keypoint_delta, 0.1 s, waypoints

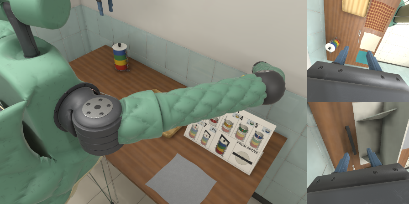R 518 926 983, -16 96 -23, -54 -28 -79, 54. L -257 521 1291, 0 100 0, -66 0 -75, 55. Base. Camera 1931, 0 68 74, 100 1 0

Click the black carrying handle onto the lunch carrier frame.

R499557500500501500501501499 L500500501501500498501500498 B500500500
